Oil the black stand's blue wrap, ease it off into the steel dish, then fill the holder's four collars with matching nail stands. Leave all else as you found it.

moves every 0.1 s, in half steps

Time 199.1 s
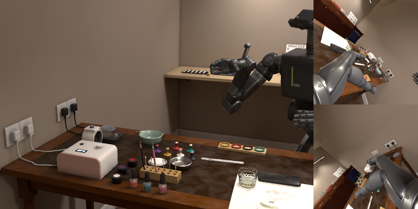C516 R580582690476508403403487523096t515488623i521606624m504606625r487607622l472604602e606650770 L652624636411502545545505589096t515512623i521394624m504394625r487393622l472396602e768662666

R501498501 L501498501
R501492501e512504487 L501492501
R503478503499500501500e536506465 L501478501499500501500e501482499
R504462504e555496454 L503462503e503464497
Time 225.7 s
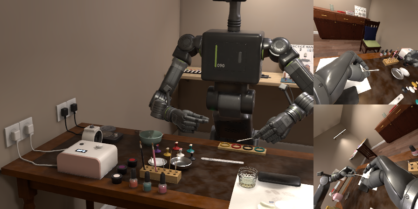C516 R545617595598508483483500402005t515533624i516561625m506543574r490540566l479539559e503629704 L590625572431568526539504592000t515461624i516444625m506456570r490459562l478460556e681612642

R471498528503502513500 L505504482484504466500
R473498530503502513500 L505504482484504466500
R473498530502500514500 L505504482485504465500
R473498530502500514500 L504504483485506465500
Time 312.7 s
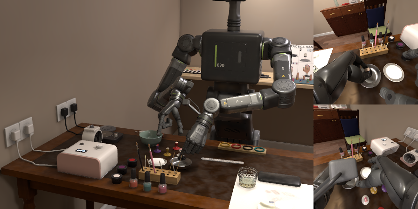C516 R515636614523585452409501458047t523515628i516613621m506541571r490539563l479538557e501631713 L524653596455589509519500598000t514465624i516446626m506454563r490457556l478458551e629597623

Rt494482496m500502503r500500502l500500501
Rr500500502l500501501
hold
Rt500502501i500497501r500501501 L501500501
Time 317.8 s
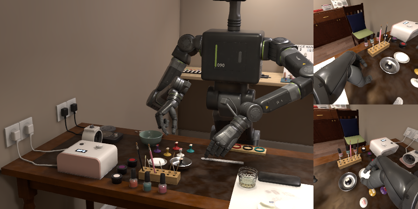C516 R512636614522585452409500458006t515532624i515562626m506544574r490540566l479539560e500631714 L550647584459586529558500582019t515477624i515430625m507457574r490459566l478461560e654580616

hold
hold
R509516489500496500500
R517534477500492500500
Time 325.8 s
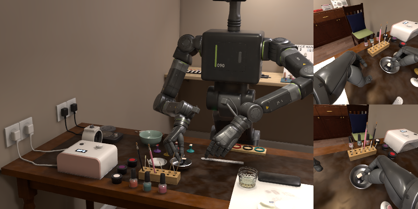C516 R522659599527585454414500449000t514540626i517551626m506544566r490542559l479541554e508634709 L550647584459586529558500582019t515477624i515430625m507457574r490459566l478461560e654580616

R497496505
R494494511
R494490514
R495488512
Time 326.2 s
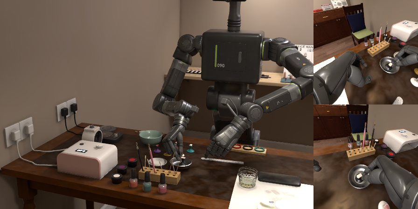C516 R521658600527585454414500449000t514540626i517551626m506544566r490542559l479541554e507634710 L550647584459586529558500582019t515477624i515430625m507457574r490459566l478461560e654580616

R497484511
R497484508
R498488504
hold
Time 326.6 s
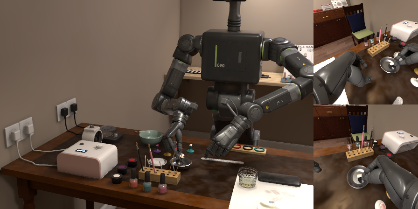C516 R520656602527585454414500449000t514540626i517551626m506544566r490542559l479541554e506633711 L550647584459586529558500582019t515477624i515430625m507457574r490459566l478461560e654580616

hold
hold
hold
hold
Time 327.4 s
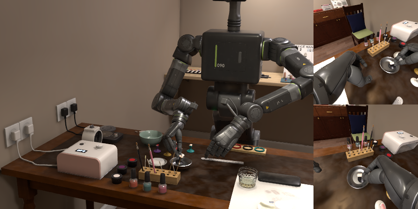C516 R520656602527585454414500449000t514540626i517551626m506544566r490542559l479541554e506633711 L550647584459586529558500582019t515477624i515430625m507457574r490459566l478461560e654580616

hold
hold
R501498499495498497500 L487500506500504500500t500496500i500504500
R502500493489498494500 L472500511500506500500t500497500r500500499
R499502493486498494500 L464502513500508500500t500499500i500502500r500501500
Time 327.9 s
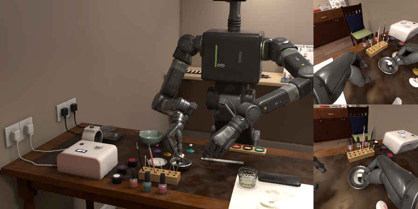C516 R521656601529582451414500448000t514540626i517551626m506544566r490542559l479541554e506634712 L547647585459586530560500580015t515474624i515432625m507457574r490459566l478461560e651581616

R499502493485496492500e492500515 L464502513500508500500t500499500i500502500
R497504497489496494500 L465502515500508500500t500495499i501506498m500500499r500500499l500500499
R497506503492498494500 L465502515500508500500t500501500i500501500m499500500r500499500l501500500
R498504504493500495500 L465502515501508501500t500497499i500504499m500500499r500500499l500500499e464506502
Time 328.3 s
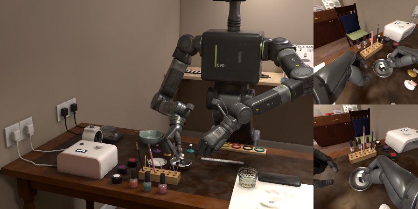C516 R520657600535576445415500447000t514540626i517551626m506544566r490542559l479541554e505634715 L539648588461586533565500576010t515472624i516437624m506457574r490460565l479461559e644582616

R497504503495500497500 L465502512501508501500t501494499i501506499m500500497r500500497l500500498
R496506504493498498500 L465500512499508501500t500500501i500499500m500500501r500500501l500501500
R496508504495498497500 L467502514499508501500i499496501r500500501l500500501
R496506504495500497500 L469500514500506500500i499494501
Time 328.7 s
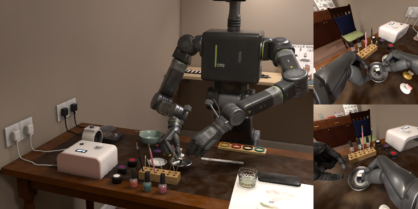C516 R519659600537573443416500446000t514540626i517551626m506544566r490542559l479541554e505634718 L531649590463586535569500572010t515471624i516436625m506457574r490460566l479461559e637584617

R497504503495500497500 L477500510500504500500
L488500505
L497500503500502500500
hold
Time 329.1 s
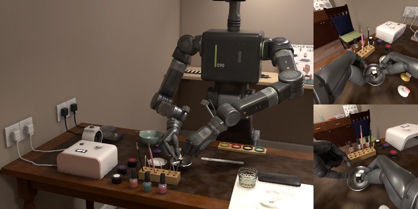C516 R519660600538571441416500446000t513540626i517551626m506544566r490542559l479541554e505635719 L528649592464586536571500570012t515473625i515434625m506457575r490460566l478461560e634586617

hold
hold
hold
hold
hold
R501498501
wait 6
L497516511
L490536519
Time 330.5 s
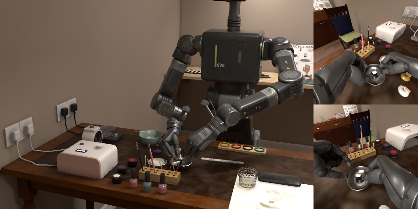C516 R519660600538571441416500446000t513540626i517551625m506544566r490542559l479541554e505635719 L528651592464586536571500570013t515473625i515434625m506457575r490460566l478461560e633587618

L487540522
L488532516
L489526512
L491524514e484510506
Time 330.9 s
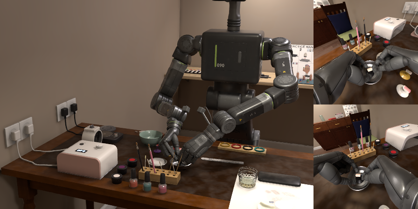C516 R519660600538571441416500446000t513540626i517551625m506544566r490542559l479541554e505635719 L525659596464586537571500570013t515473625i515434625m506457575r490460566l478461560e630591620

L494514508
hold
hold
hold
Lt500494500i500504501
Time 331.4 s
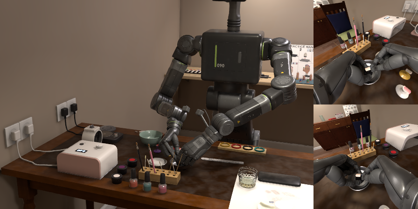C516 R519660600538571441416500446000t513540626i517551625m506544566r490542559l479541554e505635719 L524661596464586537571500570013t515473625i515434625m506457575r490460566l478461560e628592620

hold
Lt500494500i500505500
Lt500494500i501508500
Lt500495500
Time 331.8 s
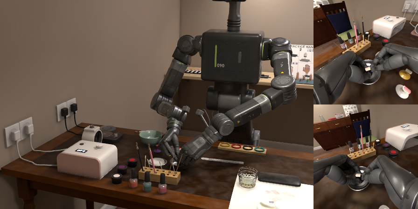C516 R519660600538571441416500446000t513540626i517551625m506544566r490542559l479541554e505635719 L524661596464586537571500570003t515466625i516439626m506457575r490460566l478461560e628592620

Lt500495500i501507500
Lt500498499i500504499
Lt500494498i501508497m500500499r500500499l501500499
Lt501489496i502511495m500500497r500500497l501500497
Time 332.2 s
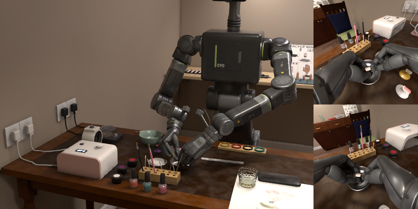C516 R519660600538571441416500446000t513540626i517551625m506544566r490542559l479541554e505635719 L524661596464586536571500570000t515464625i516444626m506457574r490460566l478461559e628592620

Lt501487495i502512495
Lt501487496i502513496m500500497r500500497
Lm500500497r500500497l501500498
Lm500500497l501500498
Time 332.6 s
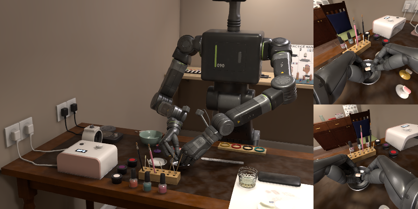C516 R519660600538571441416500446000t513540626i517551625m506544566r490542559l479541554e505635719 L524661596464586537571500570000t515463624i516444626m506456571r490460562l479461556e628592620

Li502513495m500500497r500500497l500500498
Lt501487496i502514495m500500497r500500497l500500498
hold
Lm500500497r500499498l500499498
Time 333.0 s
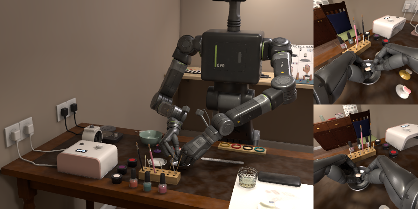C516 R519660600538571441416500446000t513540626i517551626m506544566r490542559l479541554e505635719 L524661596464586537571500570000t515464625i516445626m506456566r491460558l479460553e628592620

hold
R500498503 Lm500500497l500499498
R500498506 Lm500499498r499499499
R500498506
R498498504
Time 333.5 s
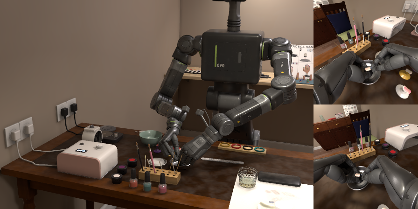C516 R519660601538571441416500446000t513540626i517551626m506544566r490542559l479541554e505635720 L524661596464586537571500570000t515464625i516445626m506455564r490459557l478459551e628592620

R498498504 Lm500499499r500499499l500499499
R498498507
R498498507
R498498504
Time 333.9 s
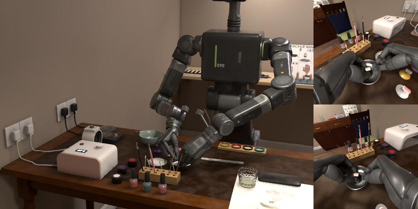C516 R518660602538571441416500446000t513540626i517551626m506544566r490542559l479541554e504635721 L524661596464586537571500570000t515464625i516445626m506454563r490458556l478458551e628592620

R498498504
R500498506
hold
hold
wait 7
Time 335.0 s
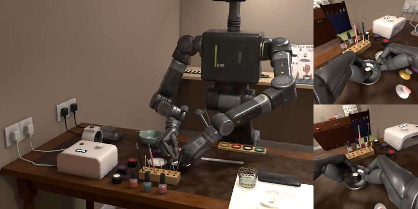C516 R517660602538571441416500446000t513540626i517551626m506544566r490542559l479541554e504635722 L524661596464586537571500570000t515464625i516445626m506454563r490458556l478458551e628592620

L507488496
L510478491
L512464489
L512452492
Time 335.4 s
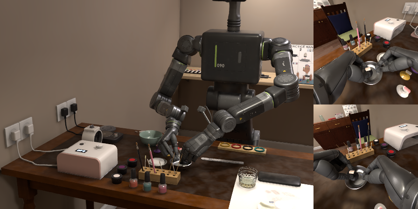C516 R518660602538571441416500446000t513540626i517551626m506544566r490542559l479541554e504635722 L526655594464586536571500571000t515464625i516445626m506454563r490458556l478458551e630590619

L525446504
L543450518
L567470537500502500500e575462485
L583488549500504500500e588474491
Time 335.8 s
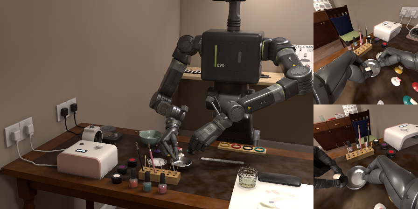C516 R517660602538571441416500446000t513540626i517551626m506544566r490542559l479541554e504635722 L536648599464586536571500570000t515464625i516445626m506454563r490458556l478458551e642582615

L592498555501504501500e594488500
R503498500 L593502557503504500500
R506496495507496505500 L591500558501504499500
R509496489515492511500 L590500556500504500500
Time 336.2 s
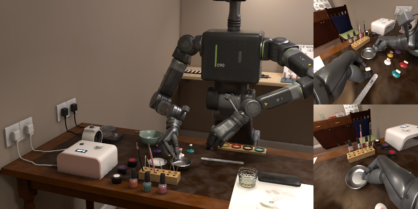C516 R518660602537574444417499444000t513540626i517551626m506544566r490542559l479541554e504634720 L556648611465586537573500569000t515464625i516445626m506454563r490458556l478458551e662581617

R511492485520490514500 L590500556501504501500
R515494484522490515500 L590502556501504499500
R515494484522490515500 L590500556501506499500
R514498485520490514500 L590500556
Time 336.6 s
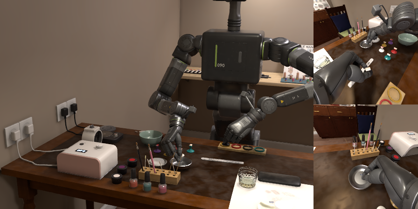C516 R521660599532586459422500438000t513540626i517551626m506544566r490542559l479541554e502631710 L575648623466586538575500566000t515464625i516445626m506454563r490458556l478458551e682581625

R509502489515492511500 L590500556500504500500
R504506496508496506500 L590502556500504500500e578476549
R501510501 L587504556
R500510503e497498500 L579508550501504499500
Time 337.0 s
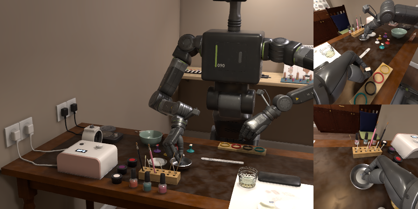C516 R522662598529589465423500436000t513540626i517551626m506544566r490542559l479541554e503630706 L595649635466586539576501565000t515464625i516445626m506454563r490458556l478458551e699577636

R499506501 L560524538
L533534522
L515526511
Rt502509497i501492497m500500501
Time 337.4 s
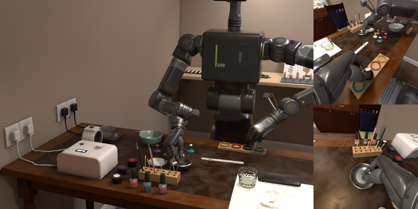C516 R522662598529589465423500436000t513541626i517551626m506544566r490542559l479541554e502629706 L602654639467586539577500564000t515464625i516445626m506454563r490458556l478458551e705577642

Rr500500501l500500501
hold
Rm500500501
hold
L496500501
L494500500
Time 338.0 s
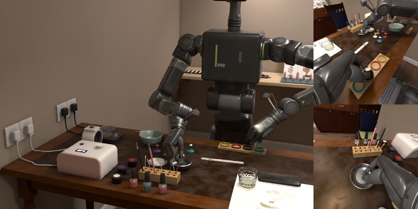C516 R522662598529589465423500436000t513540625i517551625m506544568r490542560l478541555e502629706 L601654639467586539577500564000t515464625i516445626m506454563r490458556l478458551e705577642

hold
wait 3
Rt502507498i501494498m500500501r500500501l501499501
Rt502500499i500501500m500500504r500500502l500500502
Rt502493499i499509500m500500506l500500502
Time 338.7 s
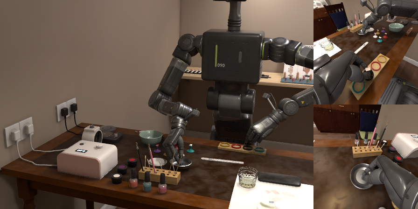C516 R522662598529589465423500436000t513540625i517551625m506544569r490541561l479540555e502629706 L601654639467586539577500564000t515464625i516445626m506454563r490458556l478458551e705577642

Rt502492499i499511500r499500502l500500502
Rt502491499i499511500m500500503r499500502l500500502
Rt500495500i499505500r500500502
Rt500498500r500500502l500500501
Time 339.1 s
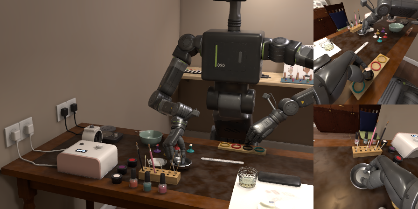C516 R522662598529589465423500436007t515531624i516563625m506544574r490541564l478540558e502629706 L601654639467586539577500564000t515464625i516445626m506454563r490458556l478458551e705577642

hold
Rt500501500r500499501
Rr500499501l501499501
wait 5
R496500501
hold
hold
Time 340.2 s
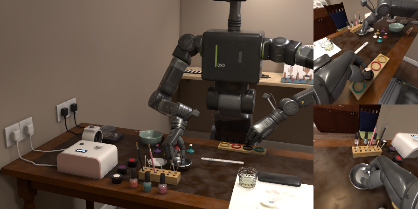C516 R522662598529589465423500436007t515531624i515562625m506544574r490540566l479539559e502629706 L601654639467586539577500564000t515464625i516445626m506454563r490458556l478458551e705577642

R499496501
R499484501
R499470501501502501500
R497468500505508503500
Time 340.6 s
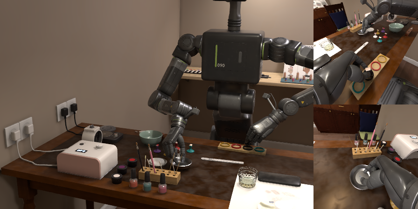C516 R522660598529589465423500436007t515531624i515562625m506544574r490540566l479539559e502629705 L601654639467586539577500564000t515464625i516445626m506454563r490458556l478458551e705577642

R495474497511514503500
R490484495517522507500
R488490495519528510500
R489492494521530508500
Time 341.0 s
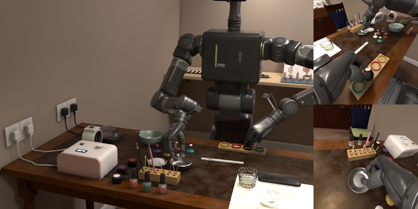C516 R520656597519594471414502449007t515531624i515562625m506544574r490540566l479539559e506627697 L601654639467586539577500564000t515464625i516445626m506454563r490458556l478458551e705577642

R490496495521528508500
R489496497521528508500
R488496495521528508500
R488498495521528508500
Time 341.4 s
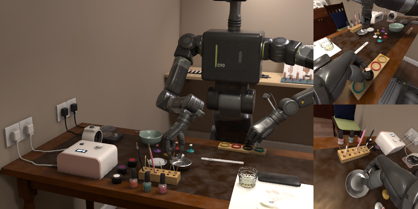C516 R517656596509598483405503469007t515531624i515562625m506544574r490540566l479539559e513624687 L601654639467586539577500564000t515464625i516445626m506454563r490458556l478458551e705577642

R489498494519528510500
R490496495515522508500
R493496498512516505500
hold
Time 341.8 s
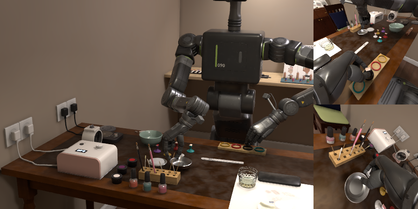C516 R515655595501600494401501485007t515531624i515562625m506544574r490540566l479539559e519618678 L601654639467586540577500564000t515464625i516445626m506454563r490458556l478458551e705577642

R499498501501502501500
hold
hold
Rt499491500i504495500
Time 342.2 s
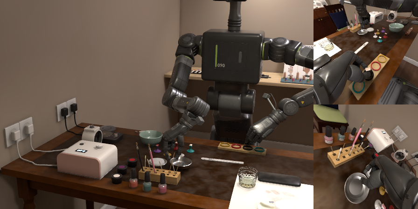C516 R515655595501600495401500486007t515531624i515562625m506544574r490540566l479539559e519618677 L601654639467586540577500564000t515464625i516445626m506454563r490458556l478458551e704577642

Rt496476500i504483494
Rt495469501i504483494
Rt495471499i502485493
Rt496473496i501490494
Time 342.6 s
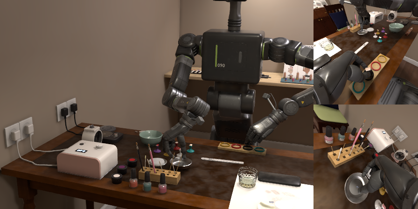C516 R515655595501600495401500486030t510498625i520543619m506544574r490540566l479539559e519618677 L601654639467586540577500564000t515464625i516445626m506454563r490458556l478458551e704577642

Rt497474492i500493495
Rt497478491i499495495
Rt498485493i498497496
Ri500497496
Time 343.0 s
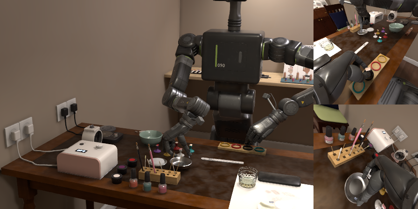C516 R515655595501600495401500486049t507476617i519536612m506544574r490540566l479539559e519618677 L601654639467586540577500564000t515464625i516445626m506454563r490458556l478458551e705577642

Ri500497496
Ri500498496
Ri500498496
R496498501i500498496
R485500498i500498496
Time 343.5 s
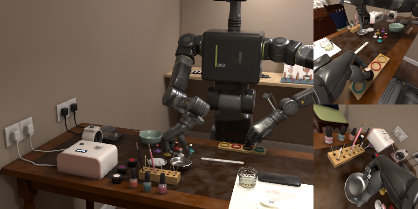C516 R515656595501600495401500486048t506475617i519533606m506544574r490540566l479539559e519618677 L601654639467586540577500564000t515464625i516445626m506454563r490458556l478458551e705577642

R472502493i500498496
R467504490i500499496
R465506488i500499496e486486491
R469508492i500499496e486488494
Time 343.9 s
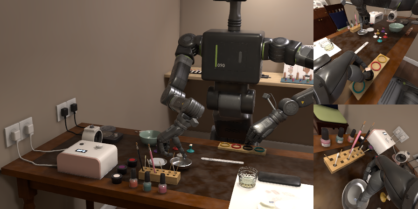C516 R508657593501600495401500486047t506475617i519531601m506544574r490540566l479539559e517616676 L601654639467586540577500564000t515464625i516445626m506454563r490458556l478458551e705577642

R473510494i500499495
R479512497i500499495
R483512499i500500495
R490506501i500500495
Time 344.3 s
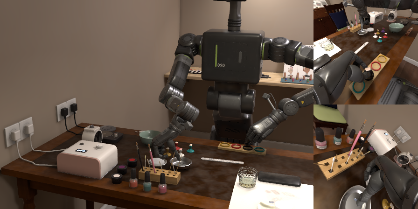C516 R504660591501600495401500486047t506475616i519530595m506544574r490540566l479539559e515615676 L601654639467586540577500564000t515464625i516445626m506454563r490458556l478458551e704577642

Rt500497498i500500495
Ri500500495
Ri500500495
Ri500500495
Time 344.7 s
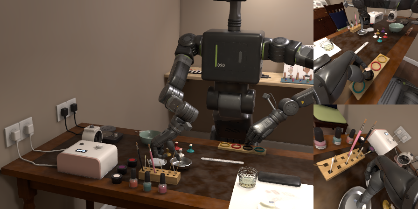C516 R503660591501600495401500486050t506472615i519530588m506544574r490540566l479539559e515615676 L601654639467586540577500564000t515464625i516445626m506454563r490458556l478458551e704577642

Ri500501495
R500500503i500501495
R503506503500502500500i500501495
R507514502i500501495
